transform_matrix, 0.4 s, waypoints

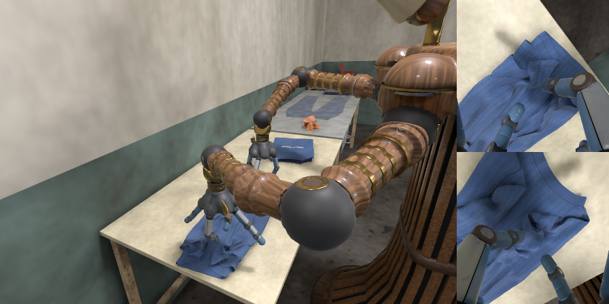R 575 -42 898, 0 0 -100, -100 1 0, 44, tips 0 -31 179, 146 0 158, 0 33 179, -146 0 158. L 572 405 901, 0 0 -100, 3 100 0, 45, tips 0 31 178, 146 0 157, 0 -34 179, -140 0 163. Base. Camera 219 1002 1492, 42 -82 -39, -90 -43 -6
right matrix: -0.007 -1.000 0.001 0.575 -1.000 0.007 0.002 -0.042 -0.002 -0.001 -1.000 0.898; gripper: 0.044; thumb: 0.000 -0.031 0.179; index: 0.146 0.000 0.158; middle: 0.000 0.033 0.179; ring: -0.146 0.000 0.158
left matrix: -1.000 0.029 0.000 0.572 0.029 1.000 -0.002 0.405 0.000 -0.002 -1.000 0.901; gripper: 0.045; thumb: 0.000 0.031 0.178; index: 0.146 0.000 0.157; middle: 0.000 -0.034 0.179; ring: -0.140 0.000 0.163
base: 0.000 0.000 0.000

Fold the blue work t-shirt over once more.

right matrix: -0.010 -1.000 -0.001 0.557 -1.000 0.010 0.003 -0.069 -0.003 0.001 -1.000 0.884; gripper: 0.038; thumb: 0.000 -0.030 0.179; index: 0.147 0.000 0.158; middle: 0.000 0.029 0.179; ring: -0.146 0.000 0.157
left matrix: -0.985 0.172 -0.004 0.597 0.172 0.985 -0.003 0.363 0.003 -0.004 -1.000 0.902; gripper: 0.038; thumb: 0.000 0.028 0.178; index: 0.145 0.000 0.158; middle: 0.000 -0.028 0.177; ring: -0.145 0.000 0.157
base: 0.000 0.000 0.001
